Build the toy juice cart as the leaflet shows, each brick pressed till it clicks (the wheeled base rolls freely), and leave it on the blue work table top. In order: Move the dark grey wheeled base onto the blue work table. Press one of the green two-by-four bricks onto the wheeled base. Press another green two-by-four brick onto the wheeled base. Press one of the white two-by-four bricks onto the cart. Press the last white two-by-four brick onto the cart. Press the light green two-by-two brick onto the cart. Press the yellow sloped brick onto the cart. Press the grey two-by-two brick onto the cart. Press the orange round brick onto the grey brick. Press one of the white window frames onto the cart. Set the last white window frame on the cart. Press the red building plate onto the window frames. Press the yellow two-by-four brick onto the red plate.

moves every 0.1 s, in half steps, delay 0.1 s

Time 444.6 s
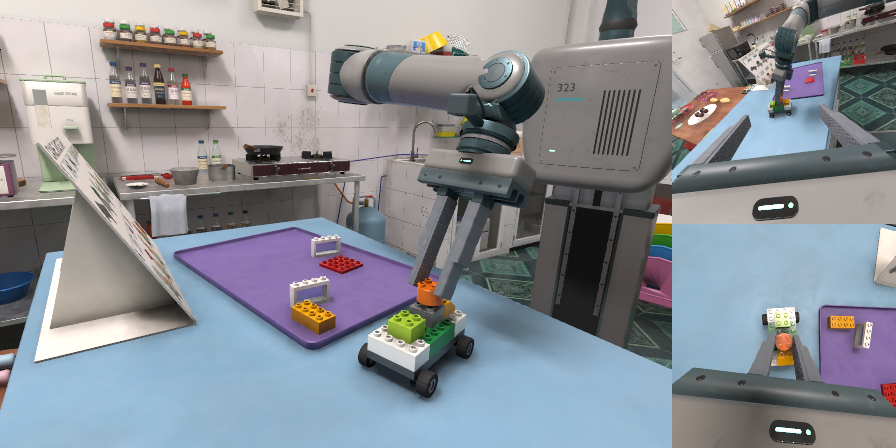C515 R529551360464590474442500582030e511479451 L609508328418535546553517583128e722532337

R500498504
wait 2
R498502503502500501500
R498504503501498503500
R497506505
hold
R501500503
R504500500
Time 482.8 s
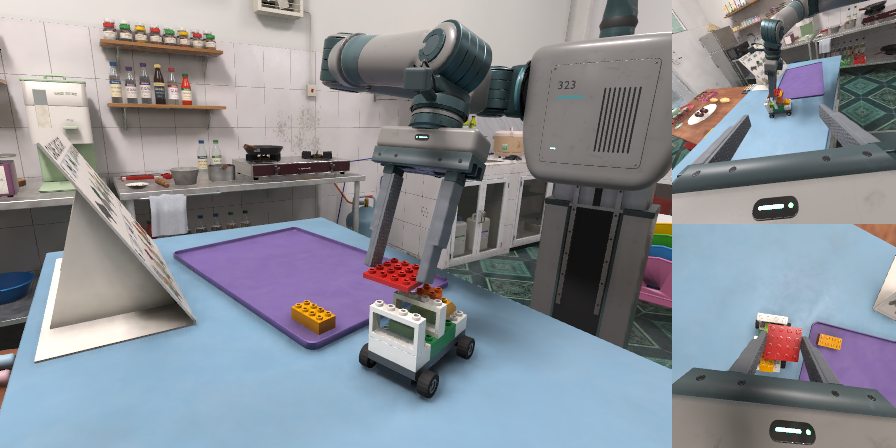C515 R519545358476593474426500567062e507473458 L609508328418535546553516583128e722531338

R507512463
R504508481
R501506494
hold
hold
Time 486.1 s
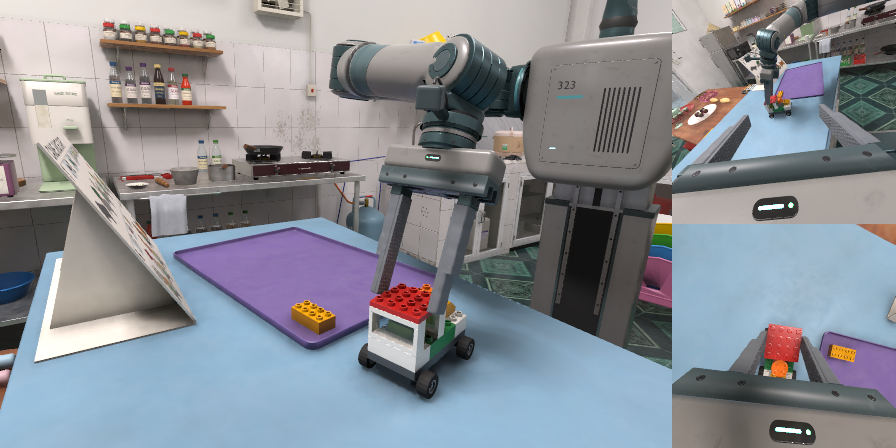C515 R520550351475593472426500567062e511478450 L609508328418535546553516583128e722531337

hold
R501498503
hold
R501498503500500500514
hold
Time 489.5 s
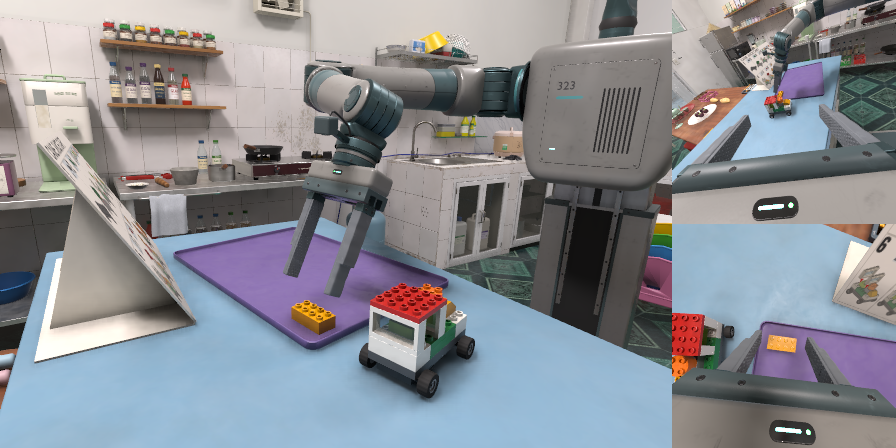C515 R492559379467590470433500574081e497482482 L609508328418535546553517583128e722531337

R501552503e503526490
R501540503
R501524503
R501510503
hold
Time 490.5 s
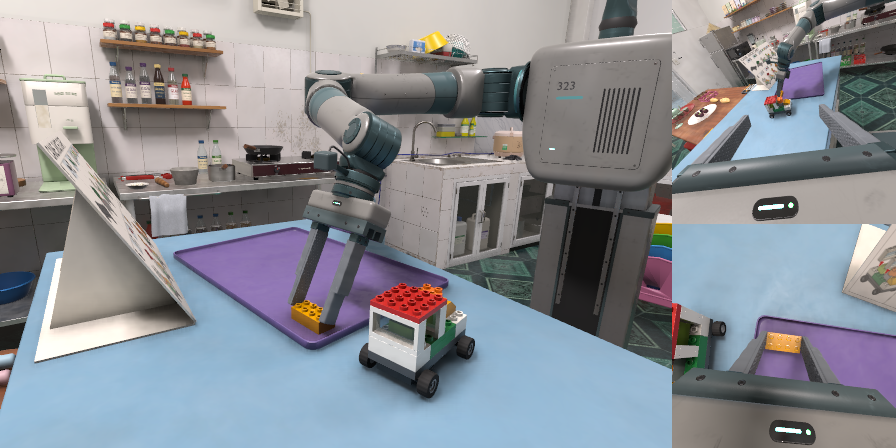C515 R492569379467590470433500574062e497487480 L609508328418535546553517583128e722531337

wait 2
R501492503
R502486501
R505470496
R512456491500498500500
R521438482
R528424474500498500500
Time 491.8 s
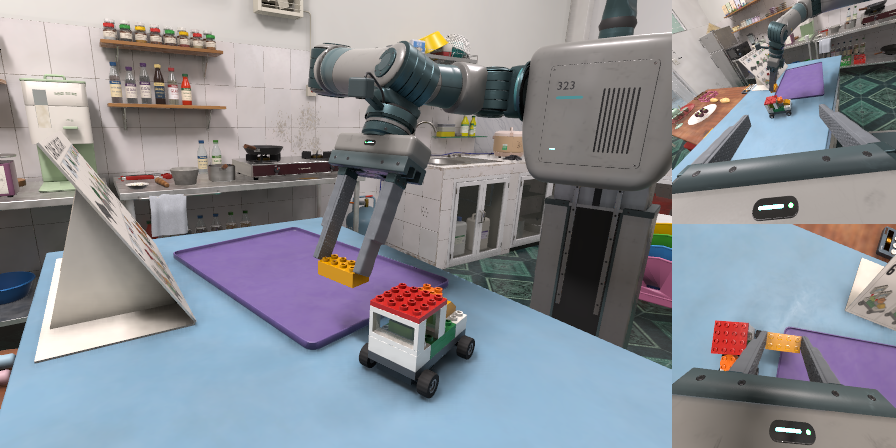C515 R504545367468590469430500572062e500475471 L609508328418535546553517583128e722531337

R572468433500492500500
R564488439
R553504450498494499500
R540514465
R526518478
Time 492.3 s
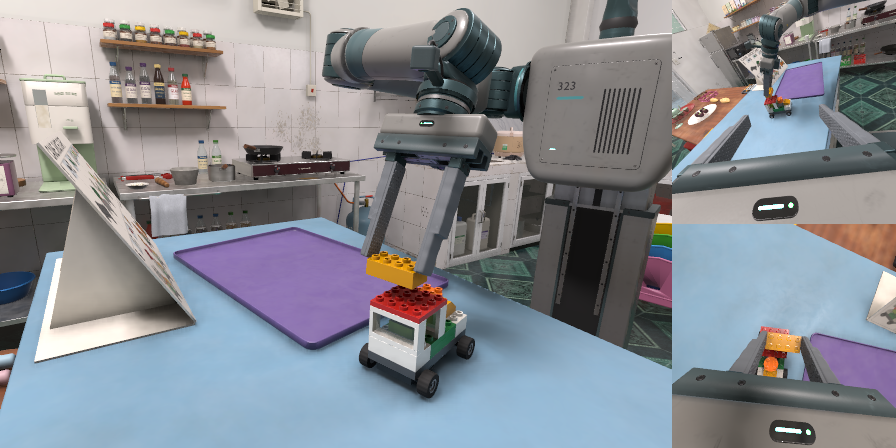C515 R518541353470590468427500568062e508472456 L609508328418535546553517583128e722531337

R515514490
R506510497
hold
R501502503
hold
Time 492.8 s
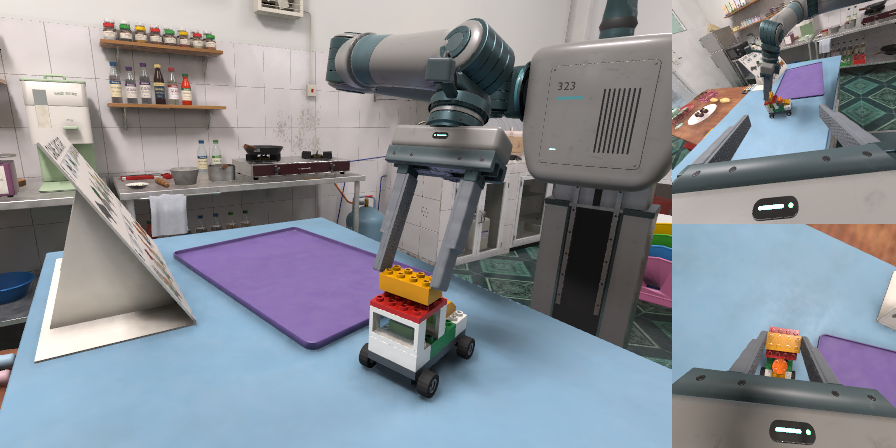C515 R520543351470590467426501568062e510474453 L609508328418535546553517583128e722531337

hold
hold
R500500504
R500504504
R497504505
R498504503
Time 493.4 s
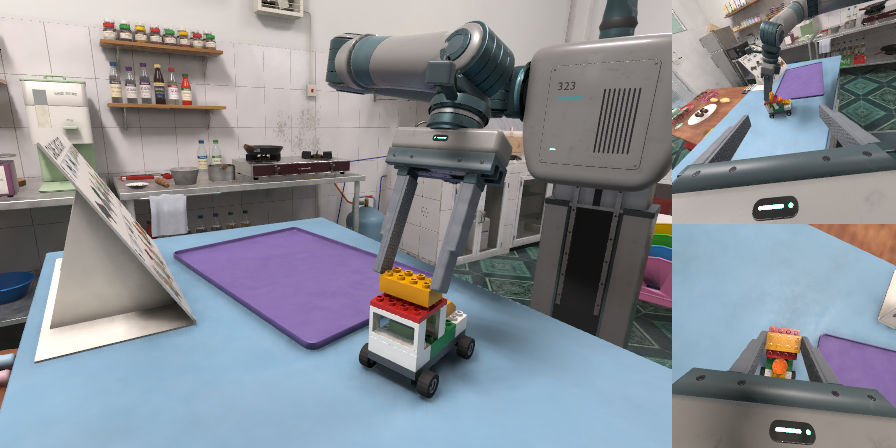C515 R521544351470590467426501568062e510474453 L609508328418535546553517583128e722531337

R501500503
R504500500
R503502499
R499506502
R497518501
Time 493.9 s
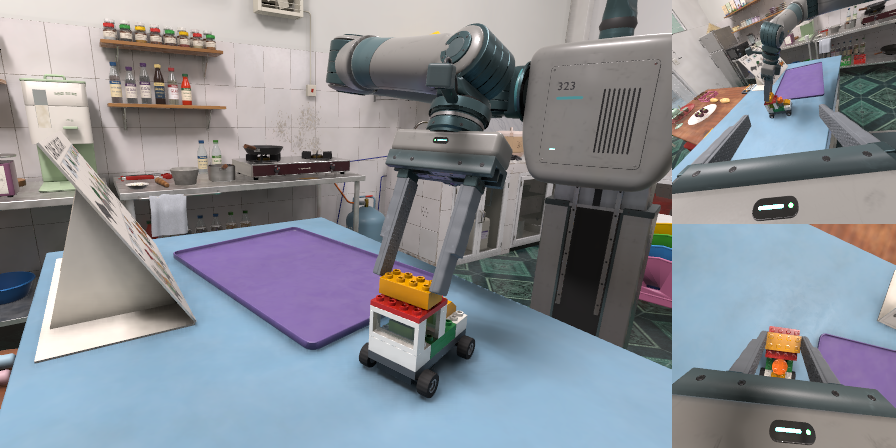C515 R521545351470590467427500568062e510475452 L609508328418535546553517583128e722531337

R497528501501500498500
R497532501504500497500
hold
R501520503
R502514505503500499500
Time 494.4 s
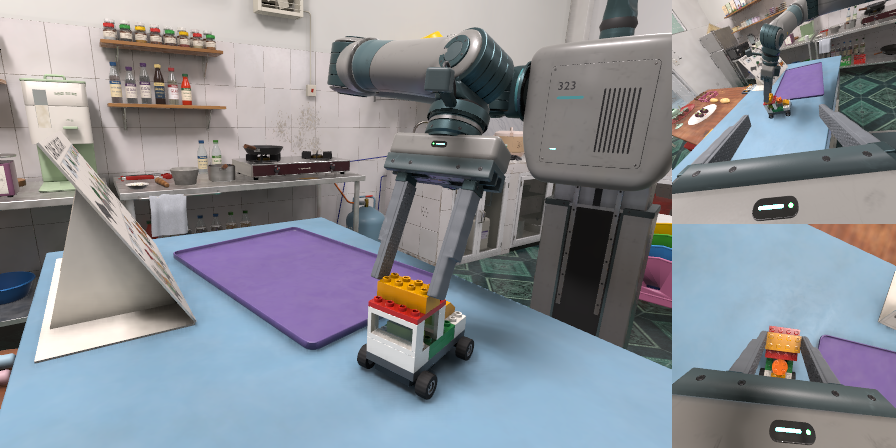C515 R520546350470589467426500568062e510476452 L609507329418535546553517583128e722531337

R503506506
R503502506
R503500506
hold
R502500505500500500500
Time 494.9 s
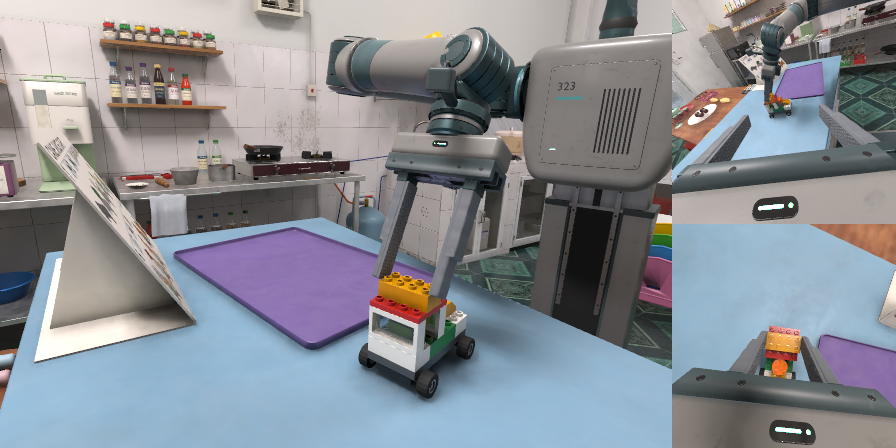C515 R520546351470590467427500568062e510476452 L609508328418535546553517583128e722531337

hold
hold
hold
R501500503501500498514
hold
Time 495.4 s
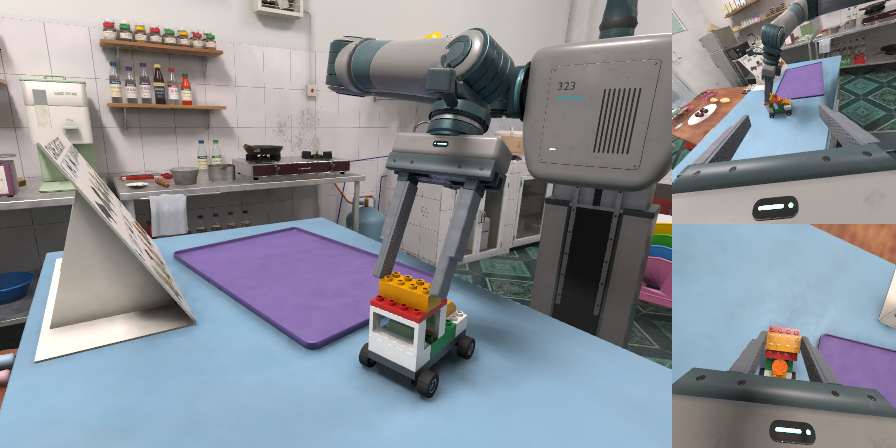C515 R521546351470589467427500568062e510476453 L609508328418535546553517583128e722531337

hold
hold
hold
R499498502
hold
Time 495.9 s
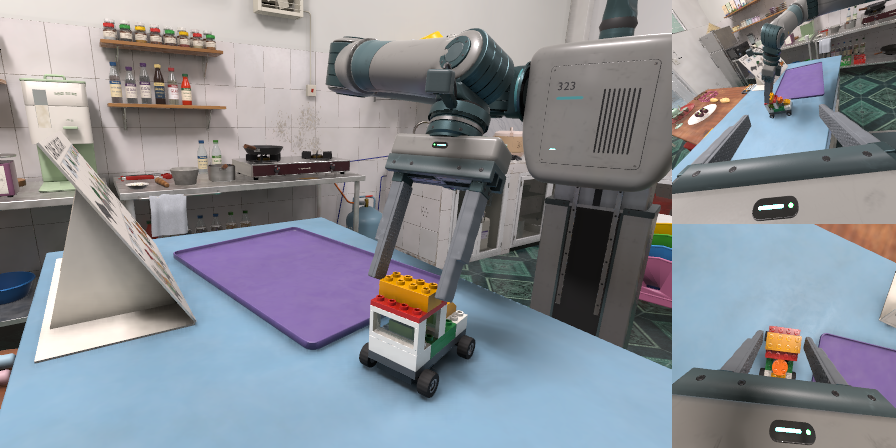C515 R521546351470590467427500568076e510476452 L609508328418535546553516583128e722531337

hold
R501490503
R501480503
R501462503
R502448505499500502540e504468497
R506436515499500502540e502458505
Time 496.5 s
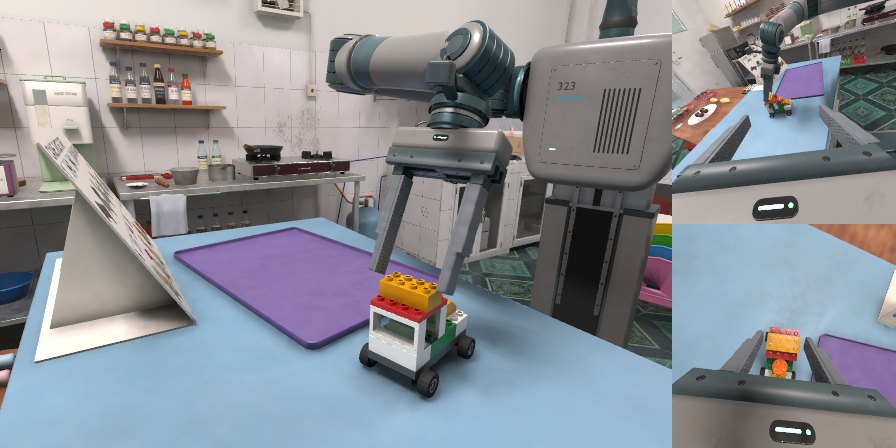C515 R521543351470590467427500568076e510474453 L609508328418535546553517583128e722531337

R515430527500498500540
R527432545500498500519
R537434560
R541440569
R541448566
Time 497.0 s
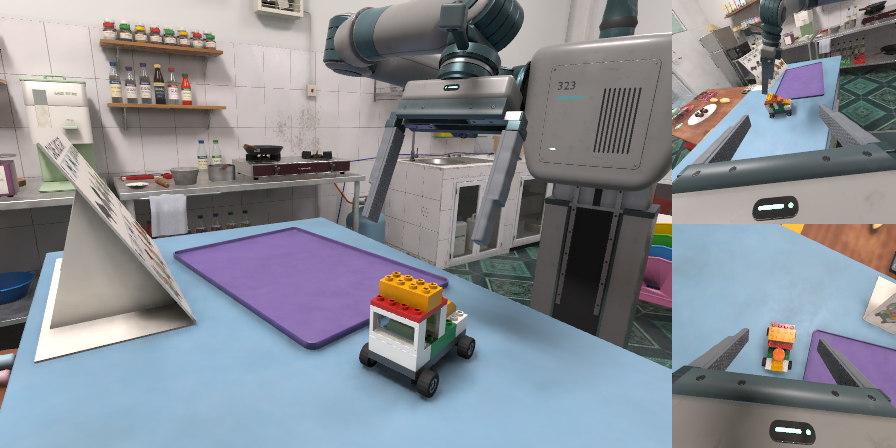C515 R525529357470589467426500567128e509465457 L609508328418535546553517583128e722531337

R531462554
R523474536
R512486520
hold
hold
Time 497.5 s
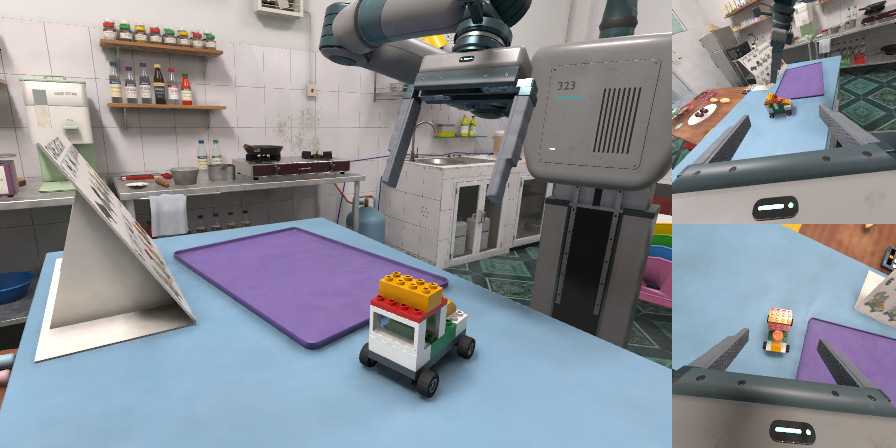C515 R531521367470589467426500567128e507459463 L609508328418535546553517583128e722531337

R500498504
hold
hold
hold
hold
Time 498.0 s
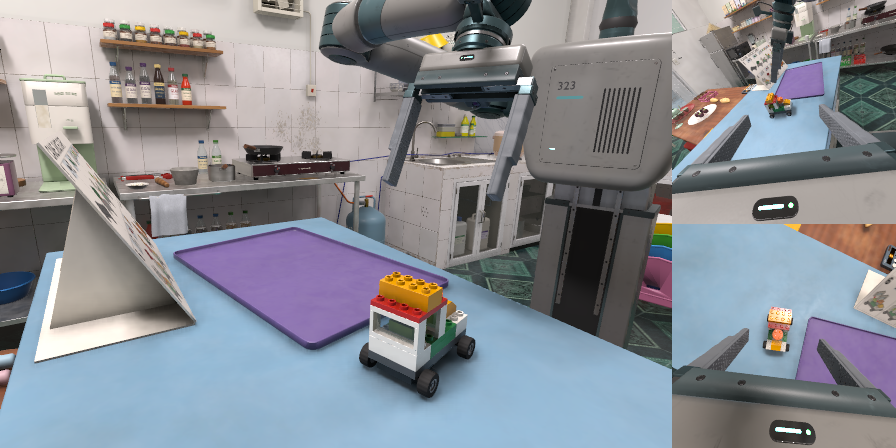C515 R531521368470589467426500567128e507459463 L609508328418535546553517583128e722531337

hold
hold
hold
hold
hold
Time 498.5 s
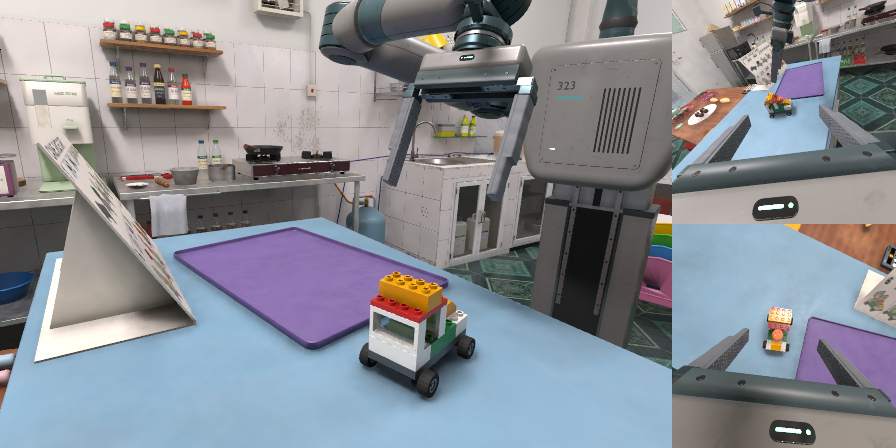C515 R531521368470589467426500567128e507459463 L609508328418535546553517583128e722531337

done
